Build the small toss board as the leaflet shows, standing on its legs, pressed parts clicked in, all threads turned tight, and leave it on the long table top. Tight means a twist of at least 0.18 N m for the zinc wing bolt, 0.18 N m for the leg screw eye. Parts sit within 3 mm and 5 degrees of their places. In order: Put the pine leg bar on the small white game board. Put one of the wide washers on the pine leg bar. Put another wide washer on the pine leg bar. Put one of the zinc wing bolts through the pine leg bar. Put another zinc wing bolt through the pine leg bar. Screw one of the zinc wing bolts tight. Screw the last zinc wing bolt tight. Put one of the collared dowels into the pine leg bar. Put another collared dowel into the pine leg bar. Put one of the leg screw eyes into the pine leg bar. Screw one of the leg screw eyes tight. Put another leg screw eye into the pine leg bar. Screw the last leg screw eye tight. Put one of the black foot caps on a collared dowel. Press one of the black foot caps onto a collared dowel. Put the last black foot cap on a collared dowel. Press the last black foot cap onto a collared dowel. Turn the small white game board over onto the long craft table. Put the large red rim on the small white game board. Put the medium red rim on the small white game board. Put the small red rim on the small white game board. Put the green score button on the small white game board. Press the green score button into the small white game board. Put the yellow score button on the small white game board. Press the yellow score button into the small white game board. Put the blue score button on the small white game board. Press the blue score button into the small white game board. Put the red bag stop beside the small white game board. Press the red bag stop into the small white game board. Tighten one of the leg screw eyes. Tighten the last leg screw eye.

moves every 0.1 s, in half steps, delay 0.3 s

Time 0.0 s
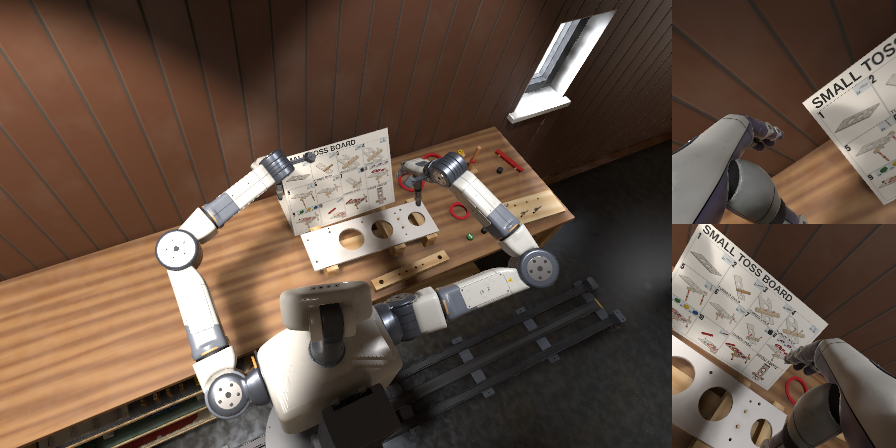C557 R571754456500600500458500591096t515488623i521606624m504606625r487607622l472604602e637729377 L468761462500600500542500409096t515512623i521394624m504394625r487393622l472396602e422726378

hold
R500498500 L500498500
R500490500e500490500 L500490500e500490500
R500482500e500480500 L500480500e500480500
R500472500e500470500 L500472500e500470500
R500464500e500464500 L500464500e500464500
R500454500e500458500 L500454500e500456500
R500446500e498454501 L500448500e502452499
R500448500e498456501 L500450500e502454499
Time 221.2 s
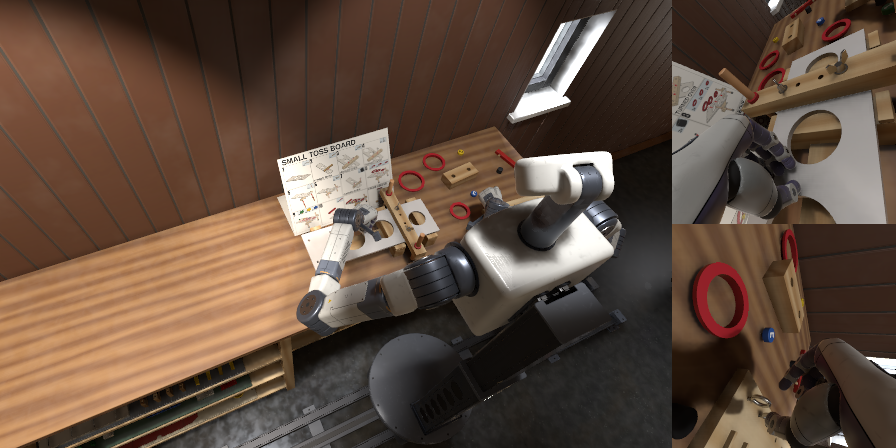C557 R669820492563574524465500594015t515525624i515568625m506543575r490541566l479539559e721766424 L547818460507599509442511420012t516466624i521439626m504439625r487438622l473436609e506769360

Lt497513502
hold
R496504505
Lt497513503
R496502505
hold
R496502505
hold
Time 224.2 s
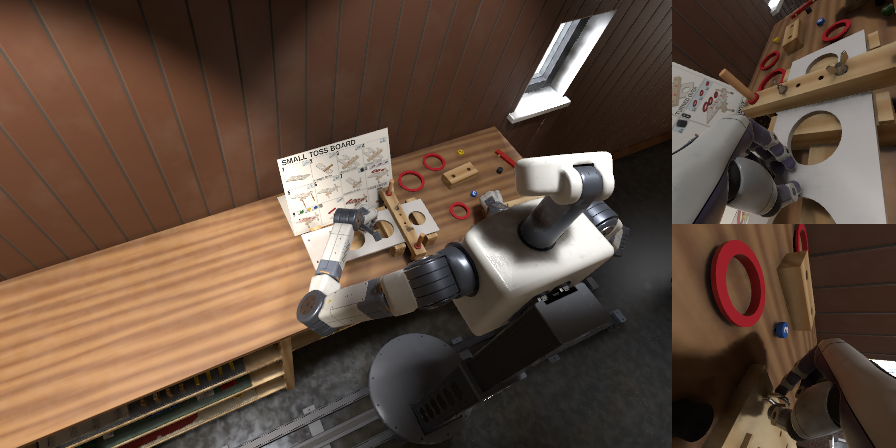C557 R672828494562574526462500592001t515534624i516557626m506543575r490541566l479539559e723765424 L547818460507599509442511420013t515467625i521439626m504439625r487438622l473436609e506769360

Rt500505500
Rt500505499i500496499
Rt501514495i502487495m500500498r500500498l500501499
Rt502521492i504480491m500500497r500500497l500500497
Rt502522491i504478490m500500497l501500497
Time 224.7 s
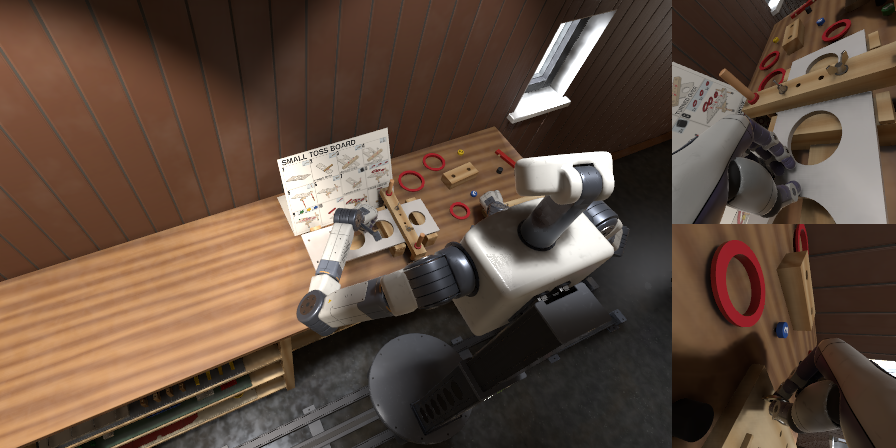C557 R672828494562574526462500592000t515538625i517550625m506543575r490541566l479539559e723765424 L547818461507599509442511420013t516467625i521439626m504439625r487438622l473436609e506769360

Rm500500497r500500497l501500497
R498500504m500500497r500500497 Lt497515501
R498496504i504479490m500500497l500500498
R498490504t504522491m500500497r500500497l500500498
R497482502m500500497l500500498
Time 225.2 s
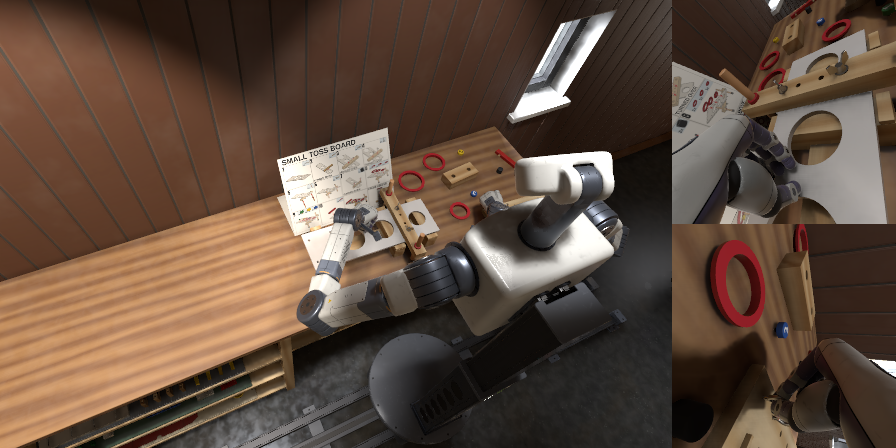C557 R672828494562574526462500592000t514540625i517548625m506543571r490540562l479539556e723765424 L547818461507599509442511420013t516467625i521439626m504439625r487438622l473436609e506769360

R491476504499500503500m500500497r500501497l500501498
R482470505496502508500m500500497l500501498 Lt496514503
R463466510491506516500m500500497r499501498 Lt496513503
R439460514486510526500t504522491m500501498l500501499
R419458515483514535500r499501499
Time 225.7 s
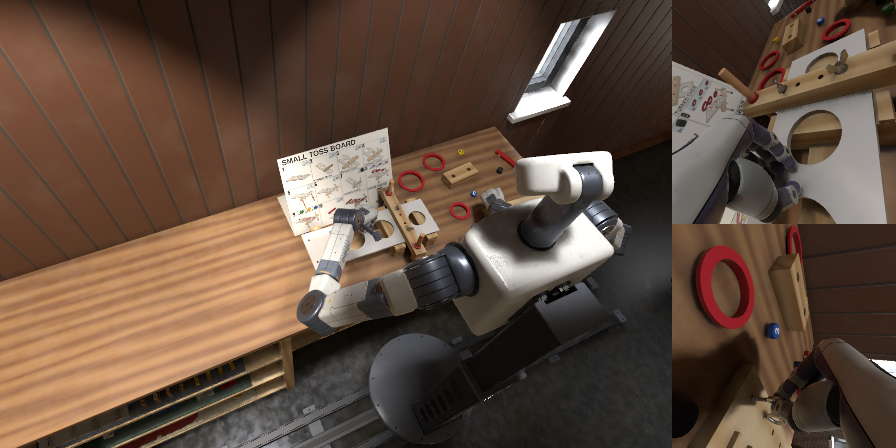C557 R672823494561575526462499592000t514540625i517548625m506543566r491541558l479540553e724764425 L547818461507599509442511420014t516468623i521439626m504439625r487438622l473436609e506769360

R407462516482514541500m500501499l500501499 Lt497513503
R406474517480514542500r500501499e448532523
R404488518478516546500r500501499e442534521
R404498518478516546500e439534514
R401502517479516548500e436534509
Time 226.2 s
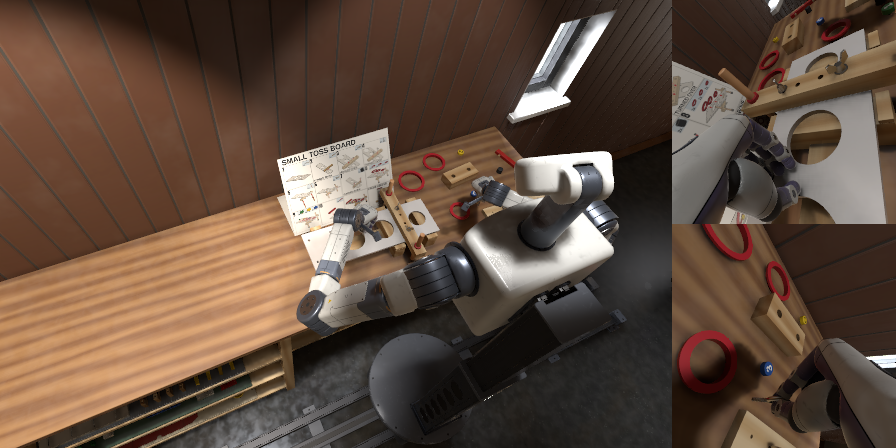C557 R653814496539592510471502596000t513540625i517548625m506545563r490542556l478541551e717768429 L547818460507599509442511420013t516467623i521439626m504439625r487438622l473436609e506769360

R401502517480516547500 Lt497513503
R401502517478516546500
R403504516478516546500
R401504517479516548500 Lt497513503
R403508516480516547500
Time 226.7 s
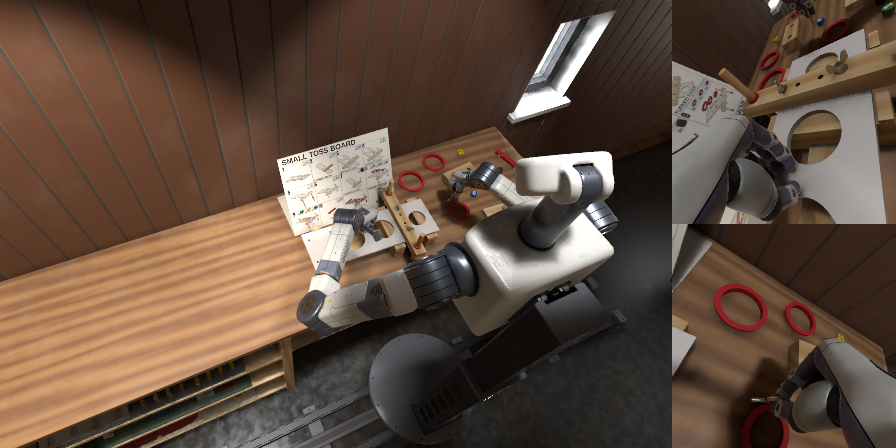C557 R627813499498599489482511598000t513540625i517548625m506545563r490543556l478541551e701777433 L547818460507599509442511420013t516467623i521439626m504439625r487438622l473436609e506769360

R405512515479516545500 Lt497512503
R405520515479516545500
R405528515479516545500
R418530514482514538500
R439526509487512528500
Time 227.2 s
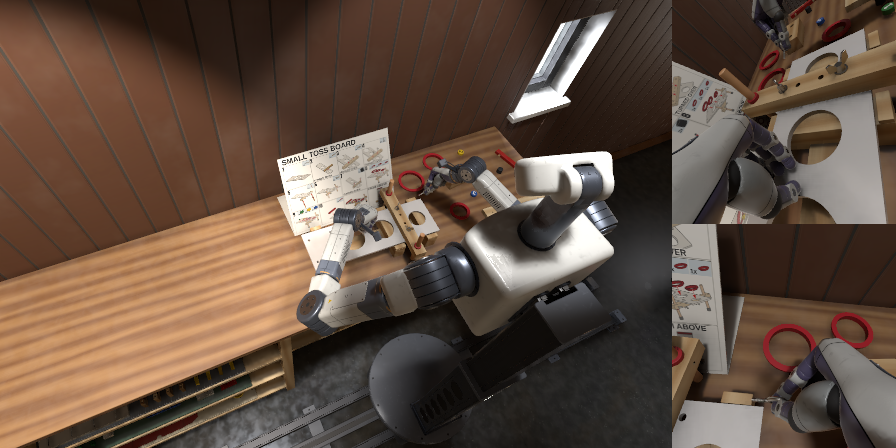C557 R601813501456586474489523597000t513540624i517548625m506545563r490543556l478541551e684783432 L547818460507599509442511420013t516467624i521439626m504439625r487438622l473436609e506769360

R462518508492508517500
R482510505
Lt496513502
hold
hold
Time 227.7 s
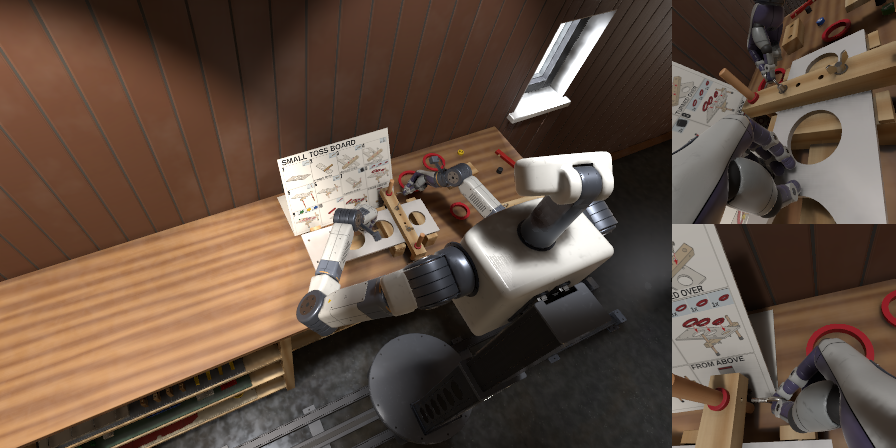C557 R585818503433568470491532594000t513540624i517548625m506545563r490543556l478541551e671786430 L547818460507599509442511420012t516466624i521439626m504439625r487438622l473436609e506769360

R496504505500500500500 Lt497513502
hold
R493504504500496500500
R489504505497492499500 Lt497514503
R484506505497490499500
R482506505497490499500
R482504502e499494517
R487504502e507494514
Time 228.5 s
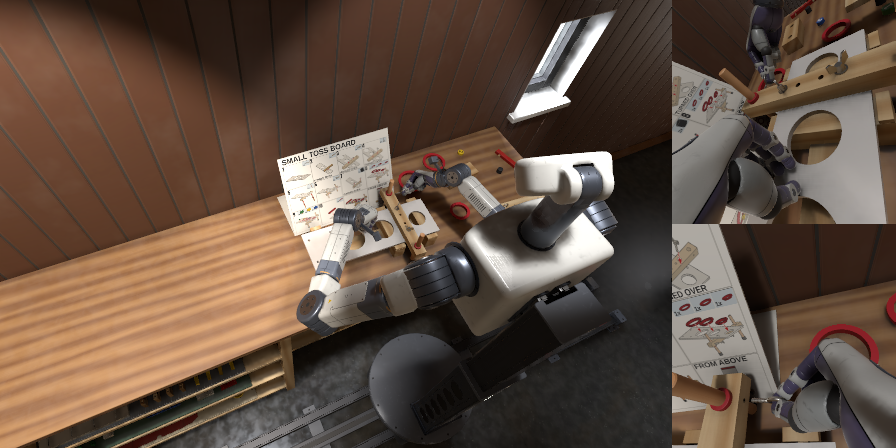C557 R584818503434568468488532594000t513540624i517548625m506545563r490543556l478541551e670786431 L547818460507599509442511420013t516467624i521439626m504439625r487438622l473436609e506769360

R492504503
R494504502
hold
hold
hold
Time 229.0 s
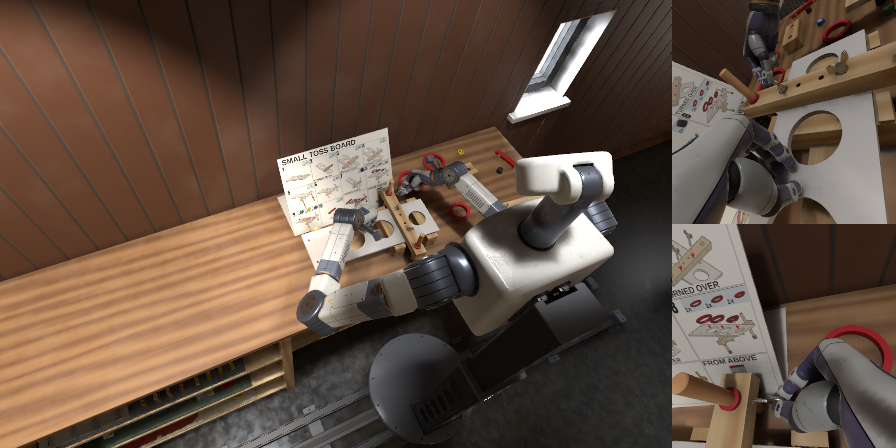C557 R581818503435568465484533593000t513540624i517548625m506545563r490543556l478541551e670784434 L547818461507599509442511420013t516467625i521439626m504439625r487438622l473436609e506769360

hold
hold
Lt496515501
hold
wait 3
R495504503 Lt497514503
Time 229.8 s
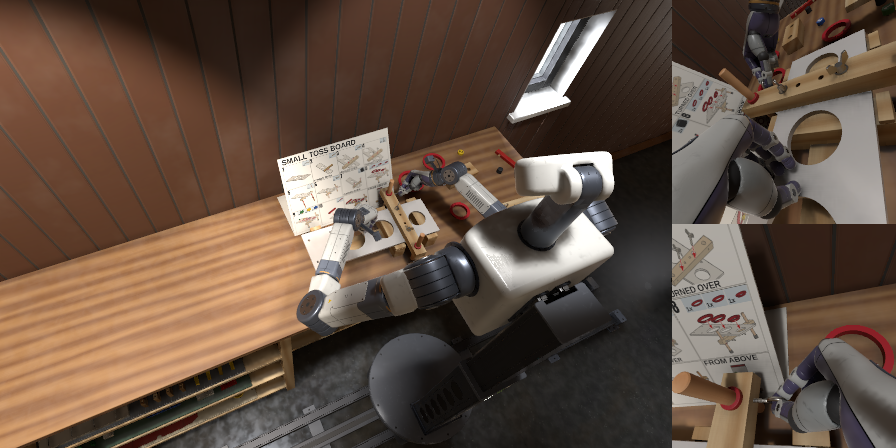C557 R581818502435568465484533593000t513540624i517548625m506545563r490543556l478541551e670784434 L547818461507599509442511420013t516467624i521439626m504439625r487438622l473436609e506769360

R495506503497500499500
R493506504493500497500 Lt497513503
R492504506489500495500
R492506506479500490500
R492506506471500488500t504516494i503485493
R493506504473500489500t504518493i503483492e482482538
R493504504480500492500t503515495i502487494e493484533 Lt497513503
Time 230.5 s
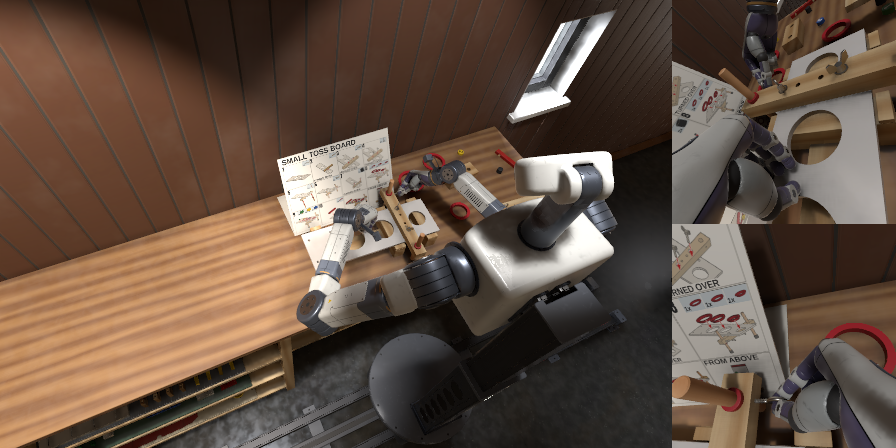C557 R580818502436567462485537592000t512541624i517548625m506545563r490543556l478541551e669784435 L547818461507599509442511420013t516467624i521439626m504439625r487438622l473436609e506769360

R496504505487500494500t501505498i501495498
Rt500495500i497506501m500499503r500499502l500499501
Rt501490500i494514501m500499506r500497503l501498505
Rt503493500r500498506l500499504
Ri498509500r500499504l500499503
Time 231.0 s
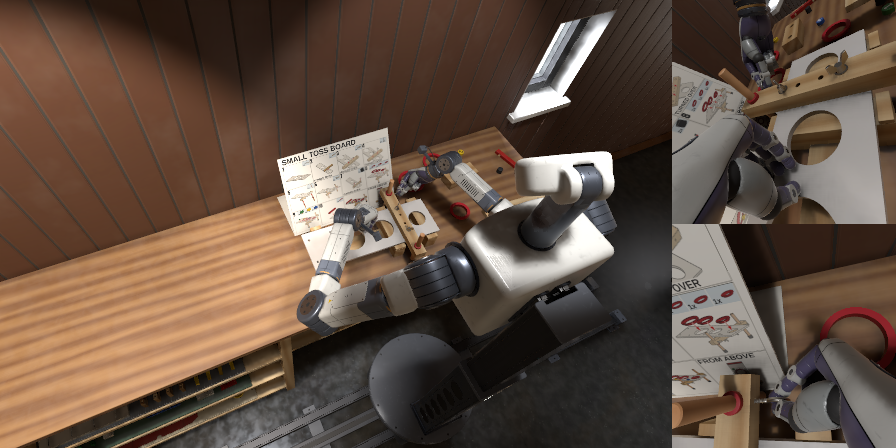C557 R580819502441563450488555583000t513541624i521548625m506545563r490543556l478541551e666780443 L547818461507599509442511420013t515467624i521439626m504439625r487438622l473436609e506769360

Rm500498504r500500503l500499504
Ri500501500m500499504r500500502l501499504
Rr500500502
Rm500501502r500500502l501500502
Rm500501502r500500502
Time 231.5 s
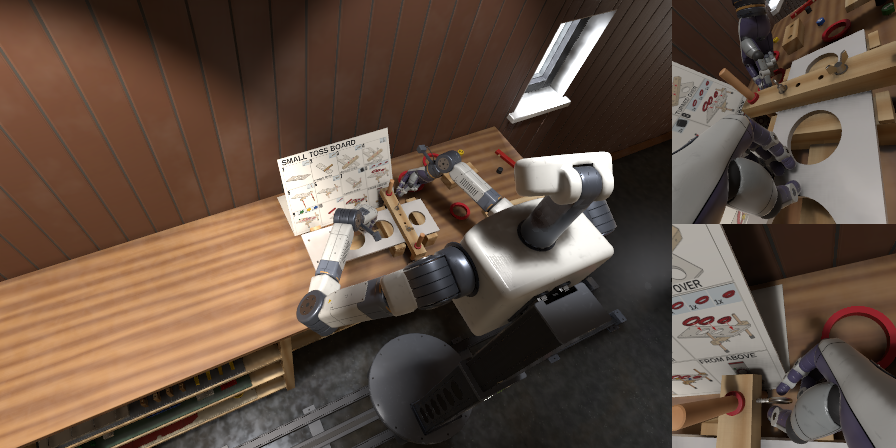C557 R580818502441563450488555583005t515532624i515561625m506543569r490540562l478539556e665780443 L547818460507599509442511420013t516467624i521439626m504439625r487438622l473436609e506769360

Rr500500502
hold
Rr500500501
R499504503508504504500i500499500
R504502502523512513500
R506500498512530504500
R502500499472552483500e489500498
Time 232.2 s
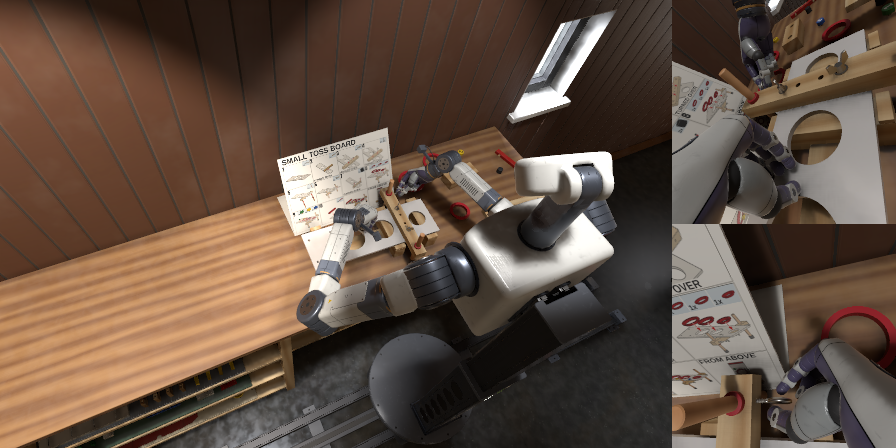C557 R580818502441563450488555583005t515532624i516562626m506544574r490540566l479539560e665780443 L547818460507599509442511420013t516467624i521439626m504439625r487438622l473436609e506769360

R495502503438568464500e468474553
R494504506424574457500e461452586
R497504507422574455500e453440591
R499502506420574455500e446428593 Lt497514502
R498502504421572456500t502502500e443420588
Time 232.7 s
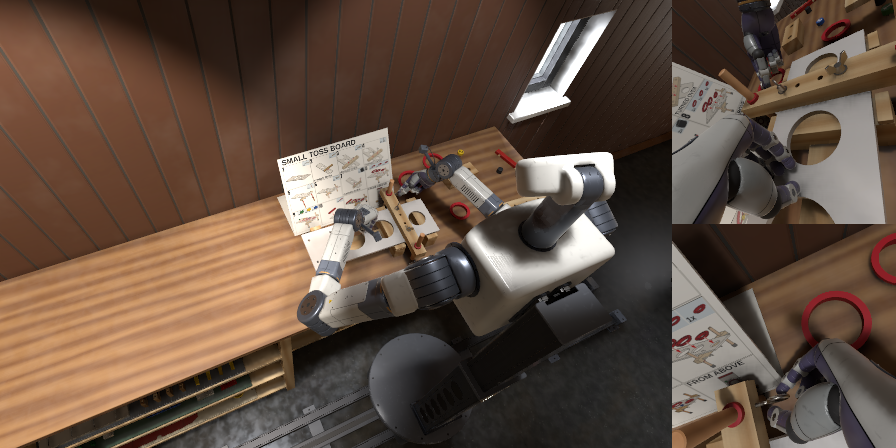C557 R580818502432564464520564575005t515532624i516561626m506544574r490540566l479539560e666781441 L547818460507599509442511420013t515467624i521439626m504439625r487438622l473436609e506769360

R499502506422572455500e439412581
R500502507431562461500
R500502507450546471500t503504500
R499502506465532480500t504505499 Lt497514503
R499502506473526484500t505505499i500498499
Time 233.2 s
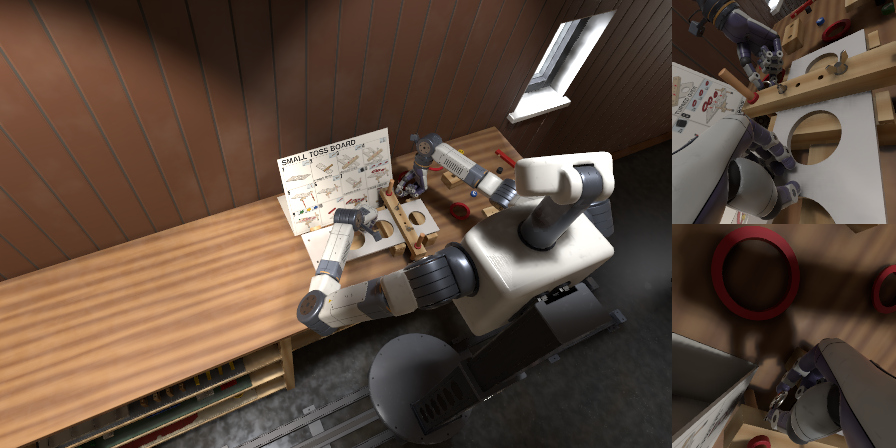C557 R580818502432564464570571493007t513531625i516562626m506544574r490540566l479539560e653764463 L547818461507599509442511420013t515467624i521439626m504439625r487438622l473436609e506769360

R499504506473524484500t505505499
R496504505473524484500t504505499
R496504505483514489500
R500504507503498501500i499499500
R506504508518482509500t503504499
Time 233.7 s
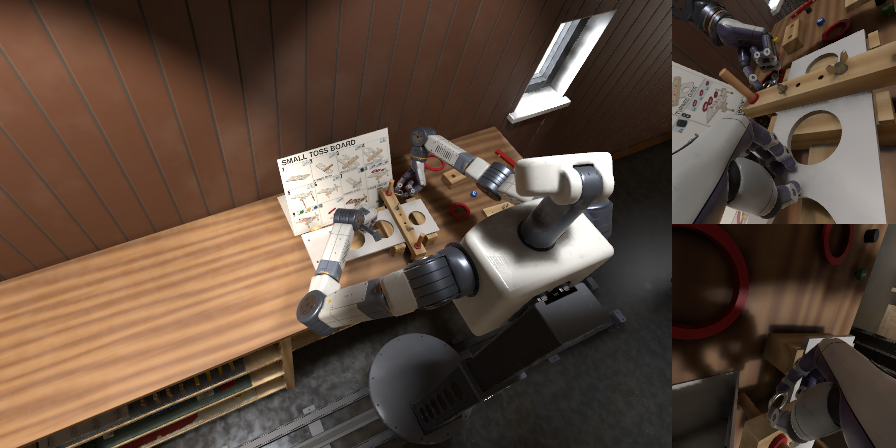C557 R581818502432564464572548450005t514532625i516561625m506544574r490540566l479539560e639753467 L547818460507599509442511420013t516467624i521439626m504439625r487438622l473436609e506769360

R509504506523476513500e560544494
R507502507523476513500e554532495
R504502507523476513500t501501500
R504504509531470518500i500501500
R514502514549452527500t499500500
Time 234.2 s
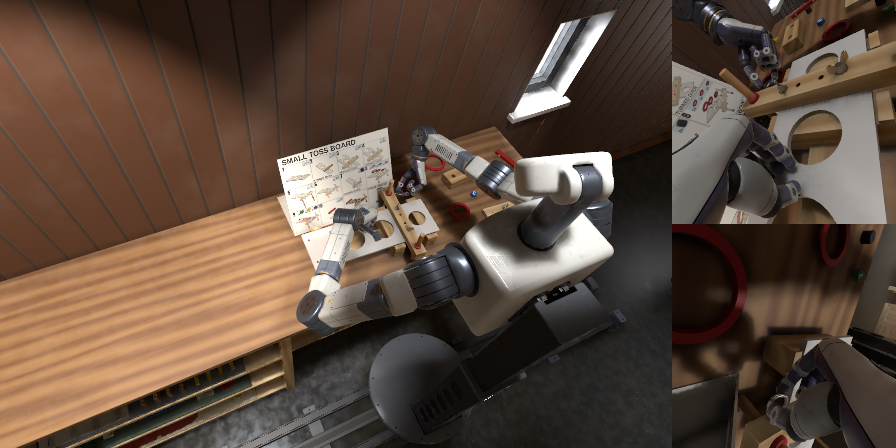C557 R582818503433564464573551454002t517535624i515560625m506544574r490540566l479539560e642754468 L547818461507599509442511420013t516467624i521439626m504439625r487438622l473436609e506769360

R522500519565438536500t498498500
R517498515574428540500 Lt496515502
R506500508576426543500
R499502506576424543500t499499500
R498504504578424545500
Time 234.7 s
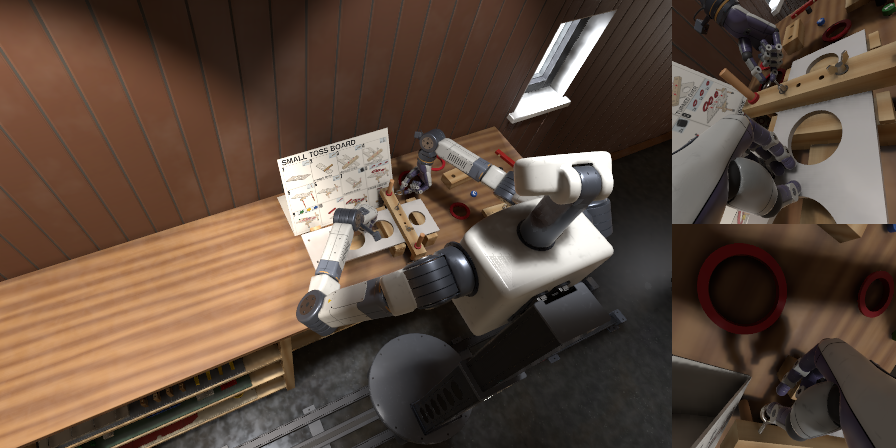C557 R585817505433564464568574505002t517535624i516561625m506544574r490540566l479539560e661763465 L547818461507599509442511420013t516467624i521439626m504439625r487438622l473436609e506769360

R496502505578426545500
R496504505574430542500
R496504505562442536500
R497504507550454529500
R497504507543460525500
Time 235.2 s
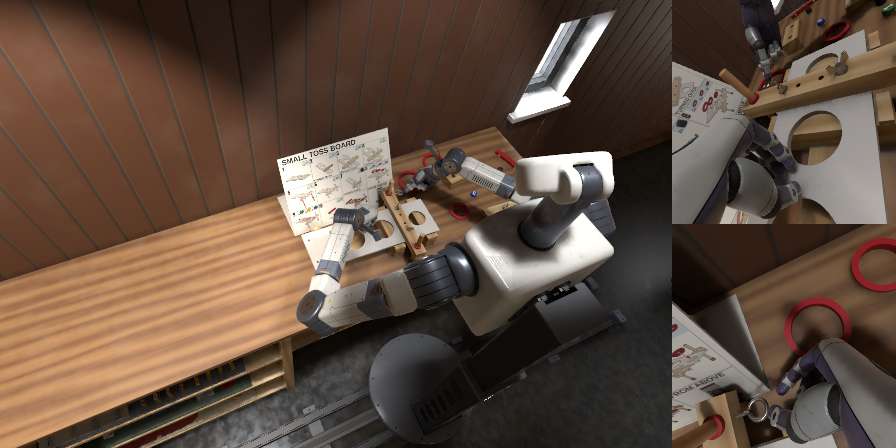C557 R587817505433564463508556582004t515533624i516561625m506544574r490540566l479539560e685768456 L547818461507599509442511420013t515467624i521439626m504439625r487438622l473436609e506769360

R497504507539462522500
R497504507536466522500
R496504508535468520500
R494504506534468518500e472538468 Lt497514502
R496504505534466518500e455548458
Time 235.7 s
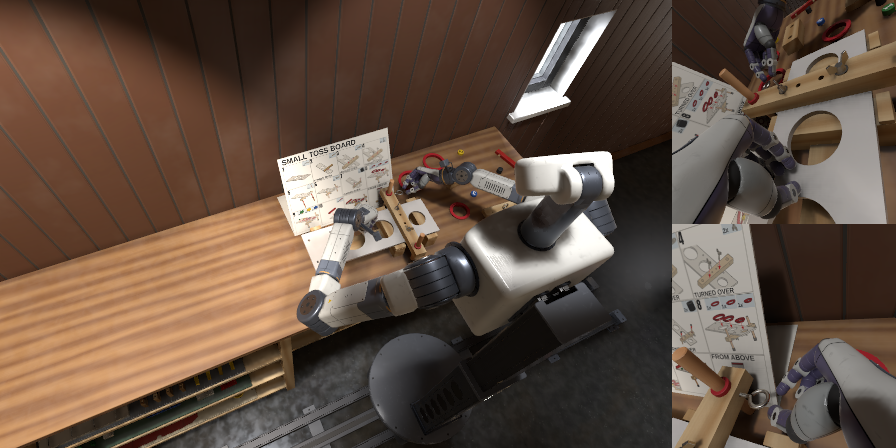C557 R587817505433565463460510591004t515533624i516561625m506544574r490540566l479539560e694767454 L547818461507599509442511420013t515467624i521439626m504439625r487438622l473436609e506769360

R495504503542460523500e434550458
R495504503549452527500e412540469
R494506502556446530500e404520496
R490508499557444532500
R486506497557444532500
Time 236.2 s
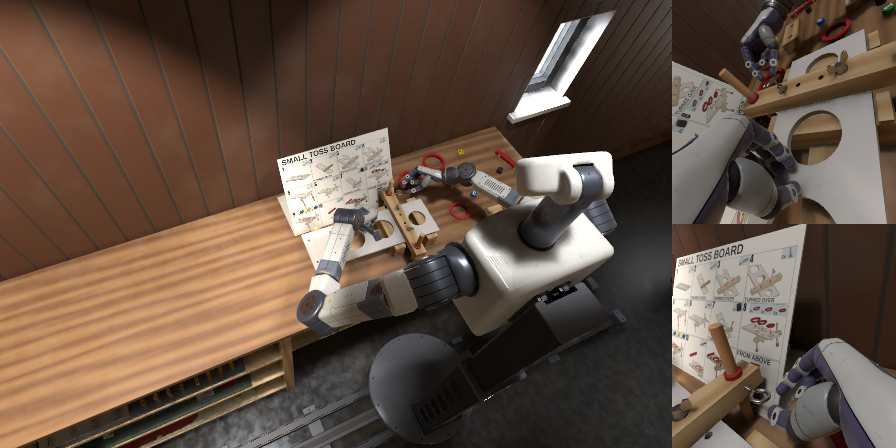C557 R586816506433565463436474572004t515533624i516561625m506544574r490540566l479539560e685776446 L547818461507599509442511420013t516467624i521439626m504439625r487438622l473436609e506769360

R482504498552450528500
R473506492532470515500
R468510488504494499500
R478512493473524482500
R491506501450548471500
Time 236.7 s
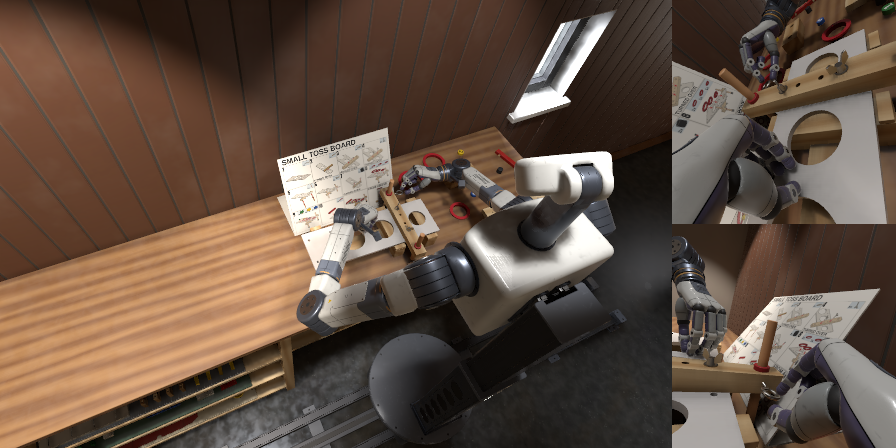C557 R584817504432564464428432515004t515533624i516561625m506544574r490540566l479539560e663773454 L547818461507599509442511420013t516467624i521439626m504439625r487438622l473436609e506769360

R498504504443556468500
R498504504443556468500
R498504504447554470500i500499500
R498504504450550471500
R498504504452546474500
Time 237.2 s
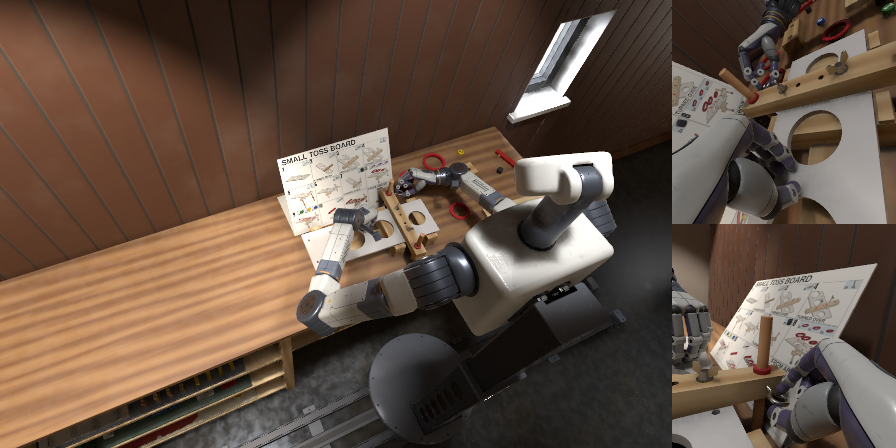C557 R580818502433565463426449545004t515533624i516562625m506544574r490540566l479539560e669779445 L547818461507599509442511420013t516467624i521439626m504439625r487438622l473436609e506769360

R495504503453544476500e518502491
R495504503452546474500t501501501i500497500e482518469
R495504503446552469500i500497499e459524463
R499504506441558465500 Lt497513502
R499506506433566460500i500497499
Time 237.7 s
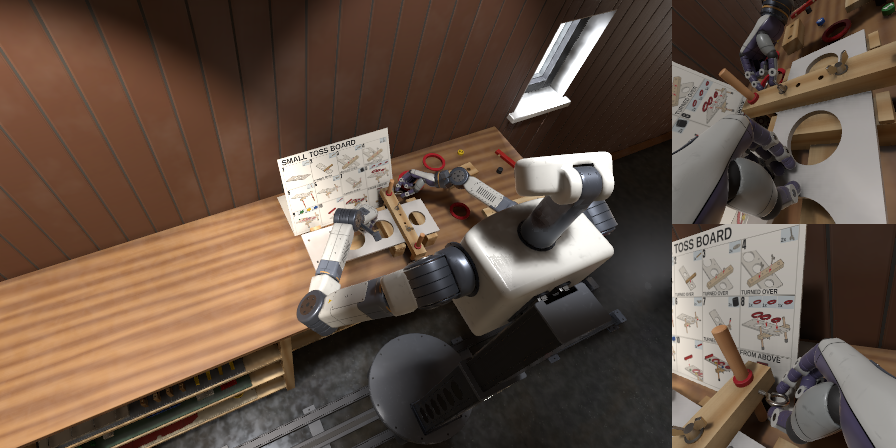C557 R580818502433564463448495585005t514532624i516562626m506544574r490540566l479539560e681780441 L547818461507599509442511420013t515467624i521439626m504439625r487438622l473436609e506769360

R499506506426572458500t501501499e437492525
R496504505421574456500e445472558
R496504505420576455500t501501499e453454584
R495504503419576453500e454436597
R498504504420574455500e451424597
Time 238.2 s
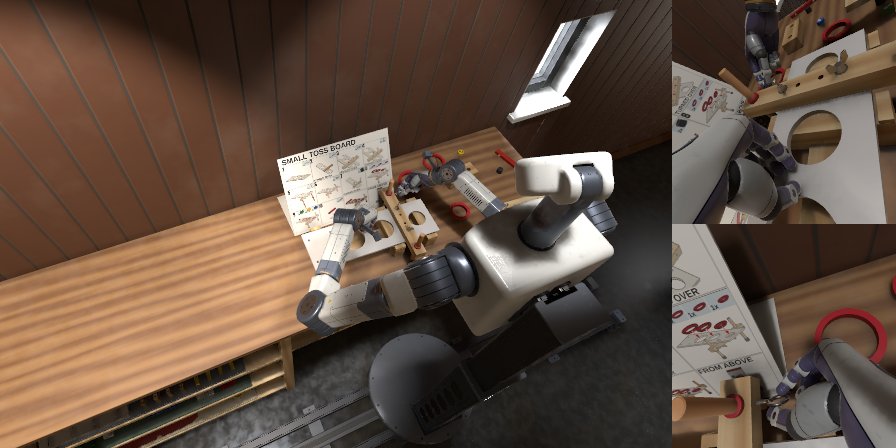C557 R580818502432564464503552585004t515532625i516561625m506544574r490540566l479539560e668783437 L547818460507599509442511420013t516467624i521439626m504439625r487438622l473436609e506769360

R498502504421572456500e445416591 Lt497513503
R498502504421572456500t502503500e435412579
R497500507431562461500t503503499
R498500508451546473500t504504499
R496504505467530483500i499498499
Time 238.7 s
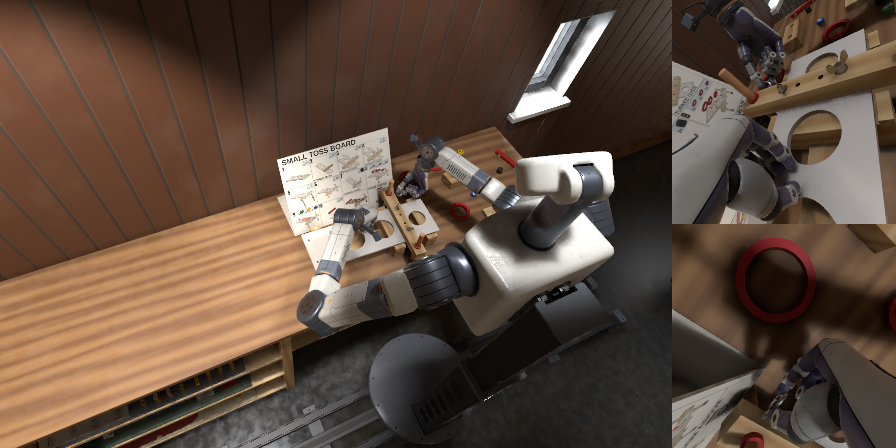C557 R580818502432564464565575511006t514531624i516560625m506544574r490540566l479539560e656767459 L547818460507599509442511420013t516467624i521439626m504439625r487438622l473436609e506769360

R496504505474524486500
R496504505476522485500t503504500
R496504505476522485500t503504500i499499500 Lt497514503
R496504505478520488500
R497504502486514493500
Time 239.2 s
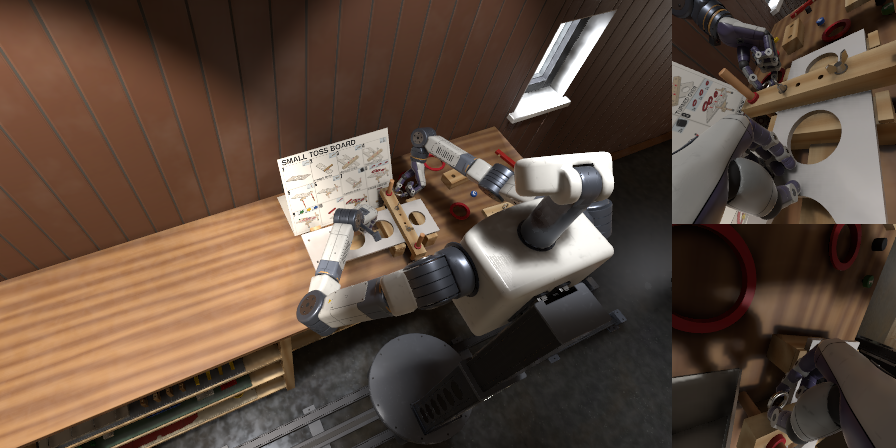C557 R580818502432564464573552456004t515532624i516560625m506544574r490540566l479539560e642755467 L547818460507599509442511420013t516467624i521439626m504439625r487438622l473436609e506769360

hold
hold
R499506506500498500500t502502499i499499499
R500504507509490503500
R501504509517482508500t502502499 Lt497514502
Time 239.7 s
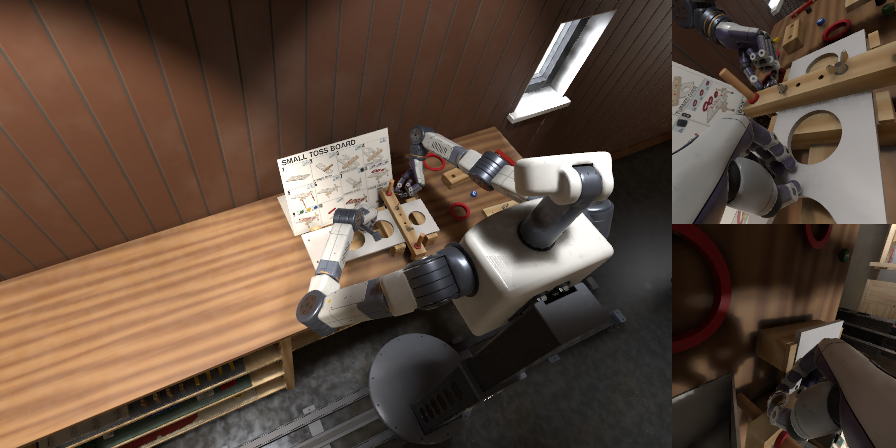C557 R580818502432564464569539439003t516534625i515560626m506544574r490540566l479539560e632745469 L547818460507599509442511420012t516467624i521439626m504439625r487438622l473436609e506769360

R506504508522478512500i499500500
R506502508523478513500t501500500e557538496
R504502507523476513500
R504502507523476513500t499499500i500501500 Lt497514502
R508502512534466518500t498499500
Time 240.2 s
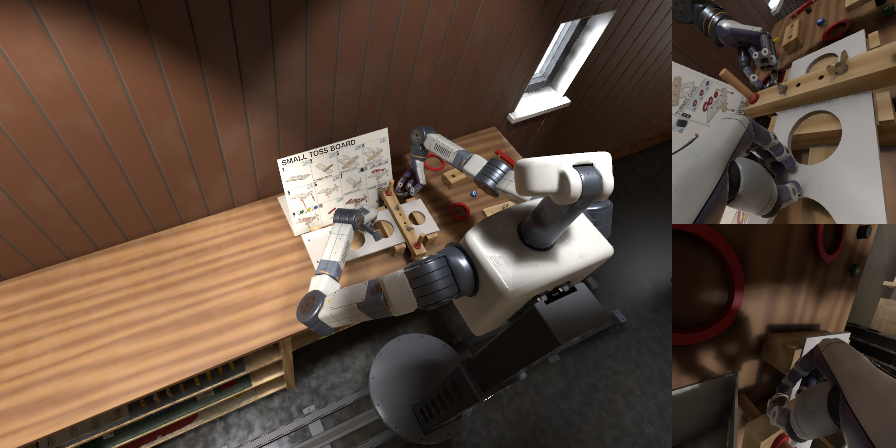C557 R581818503433565464573548451002t517535624i516560625m506544574r490540566l479539560e640752468 L547818461507599509442511420013t516467624i521439626m504439625r487438622l473436609e506769360

R518500517553448530500
R521498517569434539500
R515500512574428542500
R504502507576426543500
R496504505579424544500e604518469
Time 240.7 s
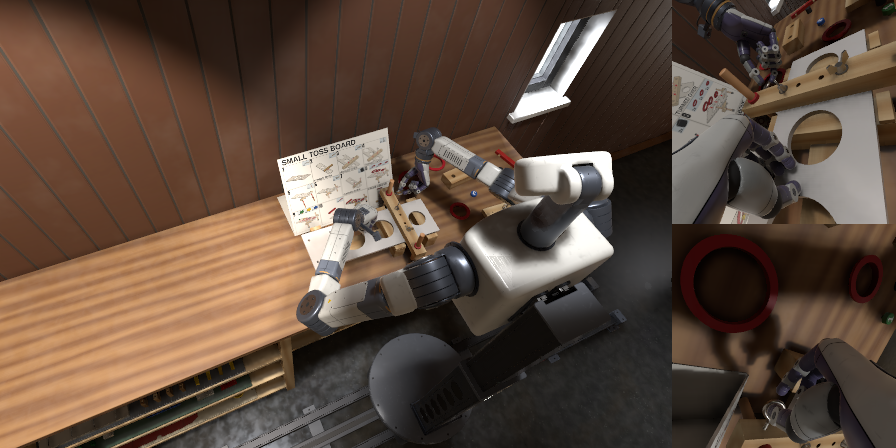C557 R584817504433565464572569492003t516534624i516561625m506544574r490540566l479539560e656761466 L547818461507599509442511420013t516467624i521439626m504439625r487438622l473436609e506769360

R495502503579424544500
R496502505578424545500
R496504505570432540500
R497504507556446535500
R497504507545458528500
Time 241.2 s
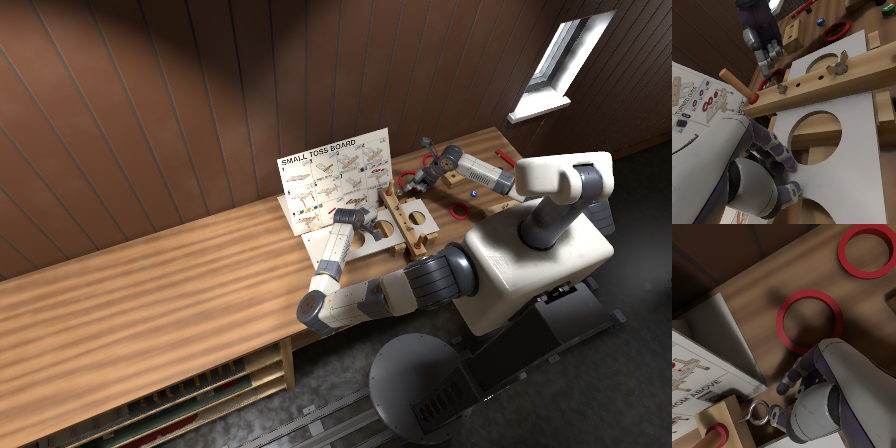C557 R586817505433565464520562576003t515534624i516561625m506544574r490540566l479539560e683767458 L547818461507599509442511420013t516467624i521439626m504439625r487438622l473436609e506769360

R497504507540462524500
R497506507538464521500
R498504508535468520500
R498504508534470518500e485528477
R496504505533468517500e468546459
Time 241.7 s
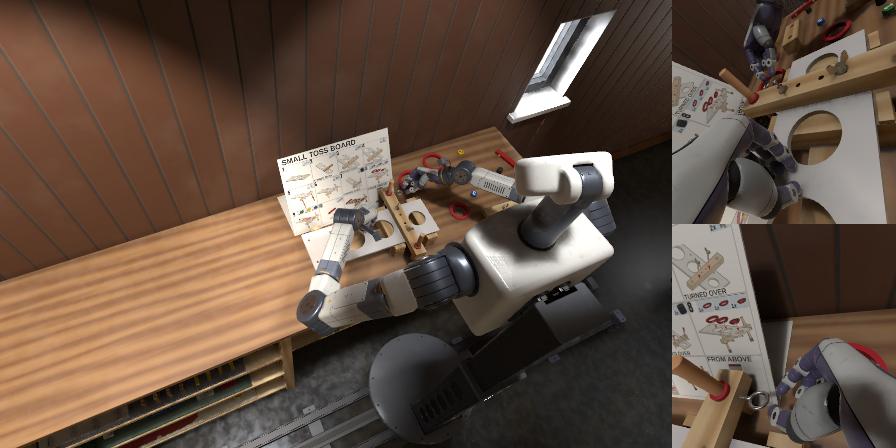C557 R586817505433565463465516592003t515534624i516561625m506544574r490540566l479539560e694766455 L547818461507599509442511420013t516467624i521439626m504439625r487438622l473436609e506769360

R495504503534466518500e453552454
R495504503539462522500e434550458
R495504503548454526500e412542469
R492506503556448530500e399522492
R490506499557444532500e403494528
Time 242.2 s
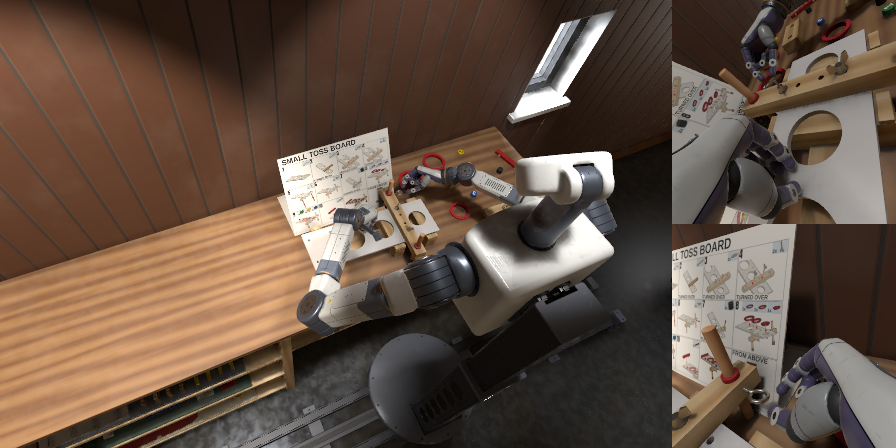C557 R586817506433565463440482578003t515534624i516561625m506544574r490540566l479539560e689773449 L547818461507599509442511420013t516467624i521439626m504439625r487438622l473436609e506769360

R486506497557442532500
R481506496552450528500
R471506493532470515500
R469508489504494499500
R478508493475522483500
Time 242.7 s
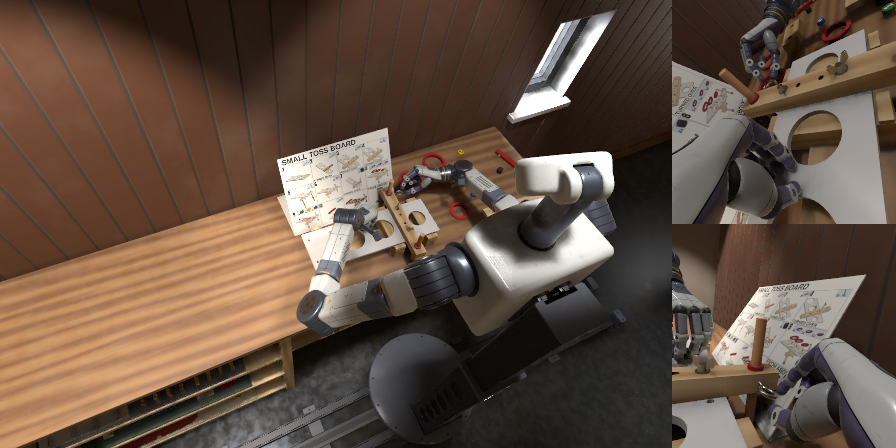C557 R585817505432564464426438527003t515534624i516561625m506544574r490540566l479539560e666776450 L547818461507599509442511420013t516467624i521439626m504439625r487438622l473436609e506769360

R491506501452544472500t500499500
R498504504443554468500
R498502504444556470500
R498504504447554470500e571514465
R498504504450552471500t500501500i500498500
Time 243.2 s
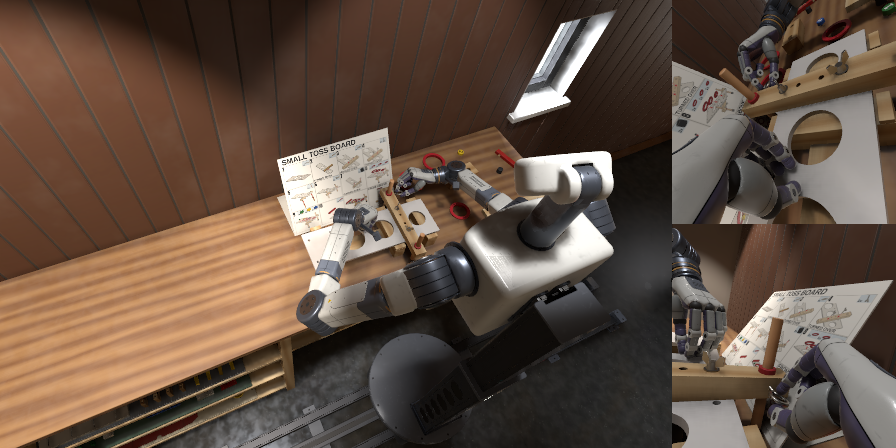C557 R580818502433565463425441530004t515533624i516561625m506544574r490540566l479539560e664777448 L547818461507599509442511420013t516467624i521439626m504439625r487438622l473436609e506769360

R498504504451548473500t501508498i501492498m500500498r500500499l500501499e546498494 Lt497514502
R497502502452546474500t501509498i501490497m500500497r500500497l500500498e514508481
R497504502452546474500t501510498i501489497m500500497l500500497e489514476
R495504503448550472500t501509497i501492497m500500497r500500497l501500497
R496502505446554469500t501507498i501492497m500500497r500500497
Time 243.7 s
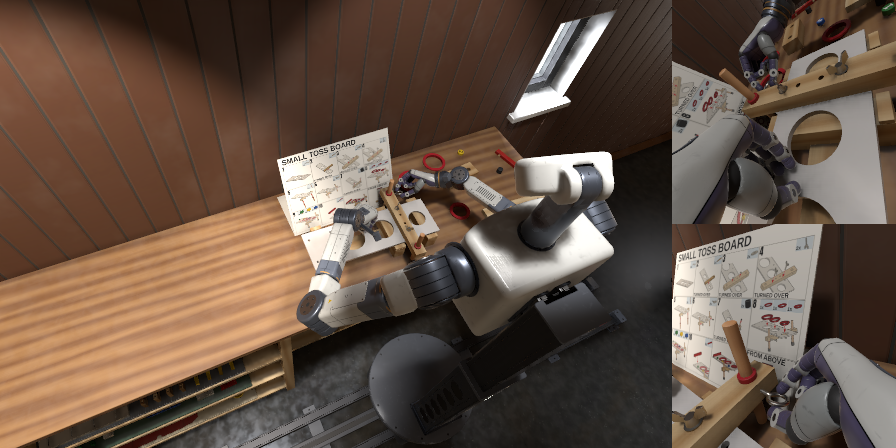C557 R580818502433565463442485580004t515533624i516561625m506544574r490540566l479539559e680780440 L547818461507599509442511420013t516467624i521439626m504439625r487438622l473436609e506769360

R497504507441558465500t501504499i501496499m500500497r500500497l501501498 Lt497513503
R496502508431566461500t500492502i499509503m500500503r500500502l500500502
R494502506424572457500t500491503m500498504l500499503e435480543 Lt497513503
R496504505420576455500t501492502i498509502m500499504e443460574
R496508505419576453500t501495501i498509502m500500502r500500502l500500502e451444592
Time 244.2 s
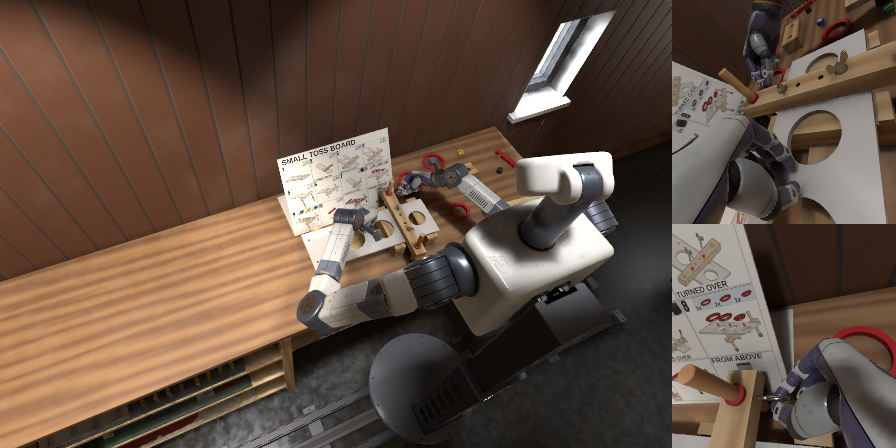C557 R580818502433564464485536592000t515540622i517552623m506544569r490540561l479539555e673783436 L547818460507599509442511420013t515467624i521439626m504439625r487438622l473436609e506769360

R498508504416576453500t502498500i498509502r500500502e450430598
R499508503417574454500i497510503m500501501e448418595
R500506500420572455500t501501500i498508502e441412582
R501500504429566458500t501503499e433418561 Lt496514502
R500500507449548469500t501505499i499500499
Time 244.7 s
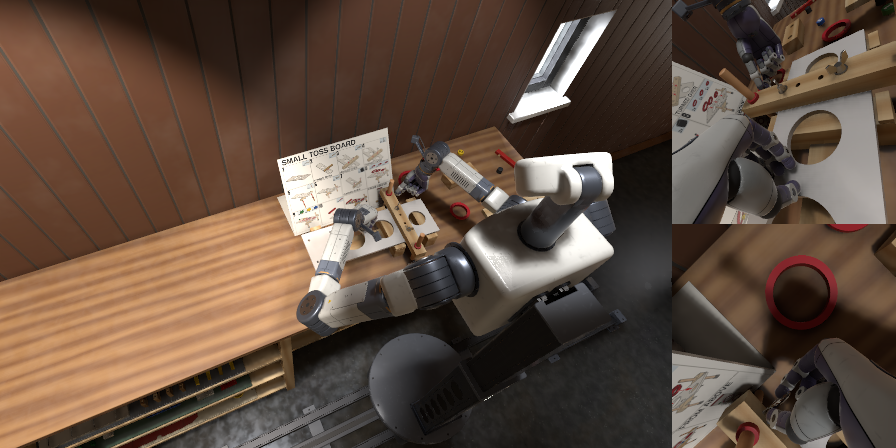C557 R579817502432564465554577535006t515529625i516558625m506543573r490540565l479539559e659773454 L547818460507599509442511420013t516467624i521439626m504439625r487438622l473436609e506769360

R497502507463532481500t501507499i500496499
R498504504471526485500t501507499i501495499
R498504504474524486500t501508499i501494499
R496504505476522485500t501508499i501494499
R496502505477522487500t501509498
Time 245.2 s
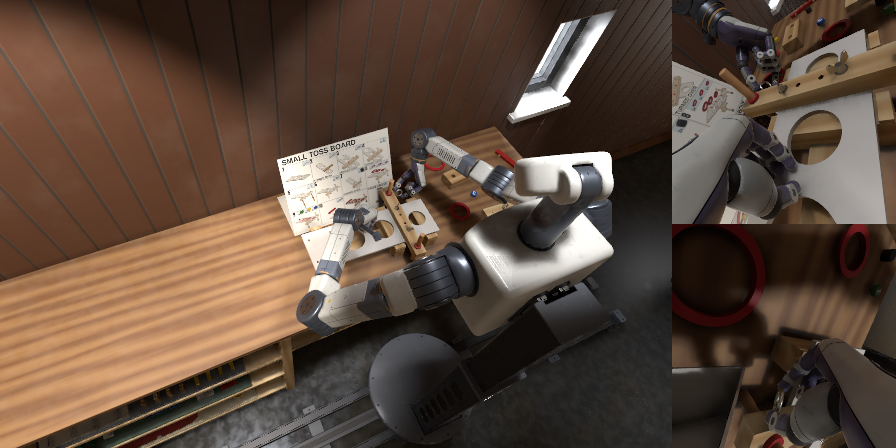C557 R580818502433565464574557464012t515528625i515566626m507544574r490540566l479539559e645756467 L547818461507599509442511420013t516467624i521439626m504439625r487438622l473436609e506769360

R498502504491508497500t500508498i501494498
R502502506509490506500t499506498
R507502507521480510500t498504498i501494498
R507500510525478512500i500496499
R506502508523478513500t497501500
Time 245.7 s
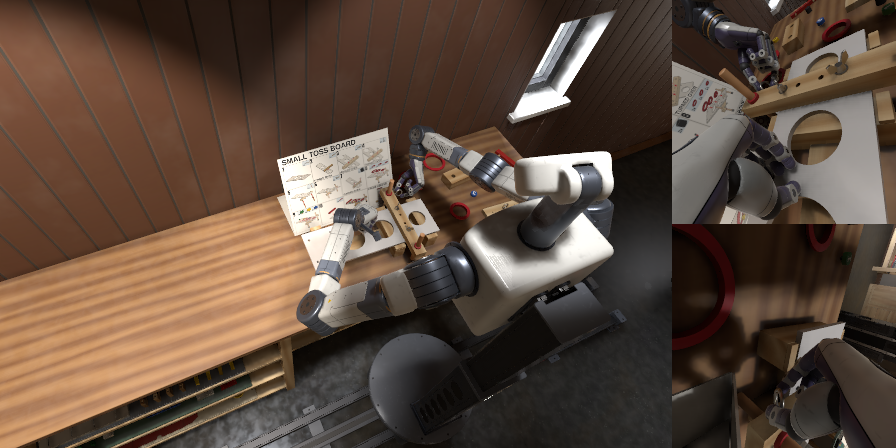C557 R580817502432564464570541442004t517534624i515562626m507544574r490540566l479539559e634747469 L547818461507599509442511420013t516467624i521439626m504439625r487438622l473436609e506769360

R503502508523476513500t497501500 Lt497514503
R507502510530472516500t497500500
R517502515547454527500i500498500
R523500516564438535500t497500500e608536486
R518502512574428540500i500502501e613538475
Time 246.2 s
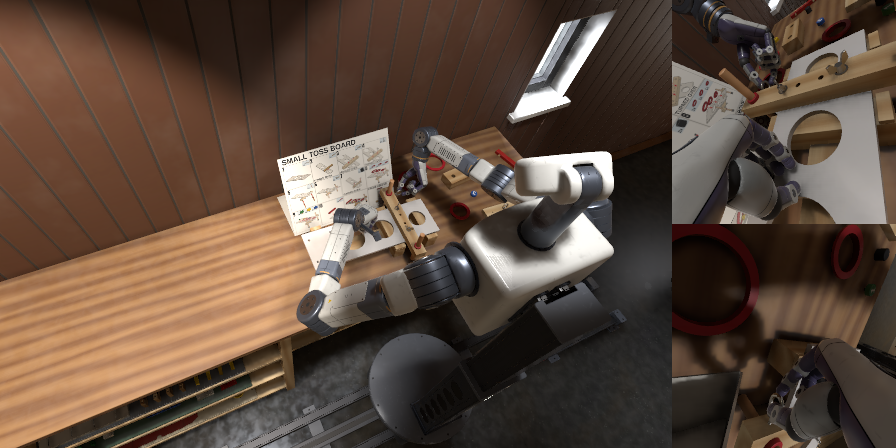C557 R582817503433564464574558466001t516535624i516560625m507544574r490540566l479539559e647757467 L547818461507599509442511420013t516467624i521439626m504439625r487438622l473436609e506769360

R507504507576424543500i499503501
R499504506578424545500t501499500i500503500
R496502505579424544500t502498500
R498504504579424544500
R498504504576426543500
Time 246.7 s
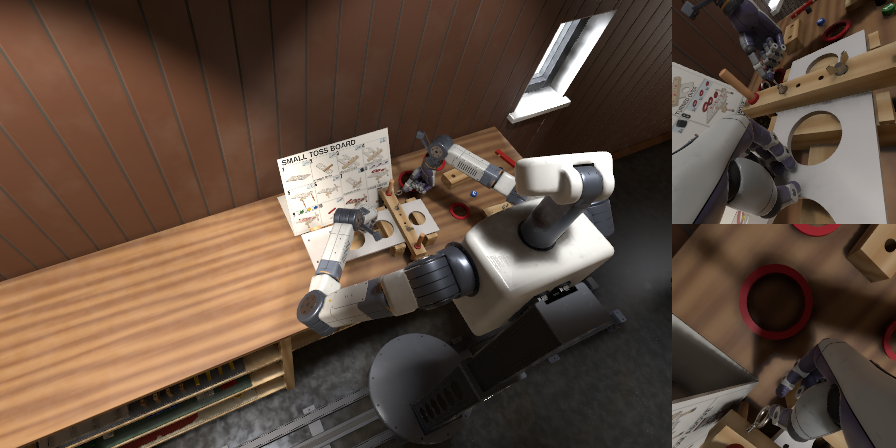C557 R586817505433565464551576541001t513535624i516559625m507544574r490540566l479539559e671766462 L547818461507599509442511420013t515467624i521439626m504439625r487438622l473436609e506769360

R499504506563440537500
R497504507549454530500e537488497
R497506507543460525500 Lt497514502
R497504509540462524500
R498504508536466522500
